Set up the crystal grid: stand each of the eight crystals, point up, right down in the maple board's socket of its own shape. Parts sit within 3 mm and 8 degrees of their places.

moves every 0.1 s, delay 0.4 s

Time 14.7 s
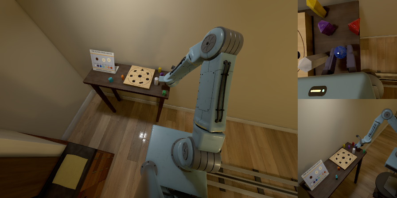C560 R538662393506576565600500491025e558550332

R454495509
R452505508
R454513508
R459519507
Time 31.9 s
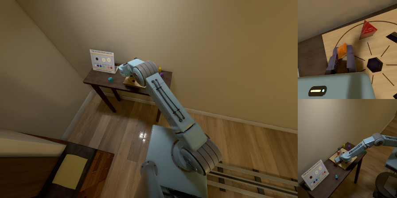C560 R470666424528565570593500463019e495585334

hold
hold
R501496500
R502488499
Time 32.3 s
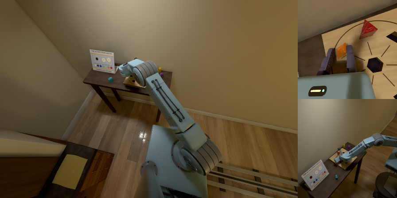C560 R470666424528565570593500463033e495586334

R503477499499499500500
R502466499499498500500
R505461499498496501500
R509461497497494501500
R517470497496493501500
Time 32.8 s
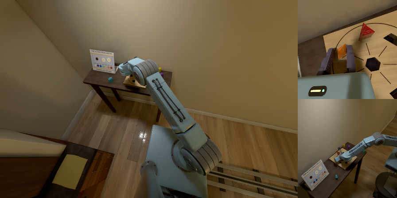C560 R471663424528566570593500464033e495584334

R523486495496493501500
R532499494496493501511
R540507492495491501500
R545510491494489501500
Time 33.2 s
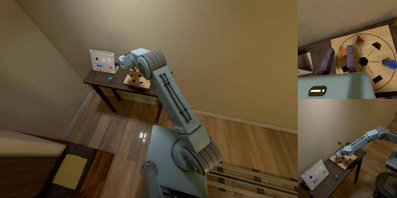C560 R474647423522568570595500470033e501570332

R546512491493489501500
R546512490493489501500
R547512490494488501500e539488504
R548511490494489501500
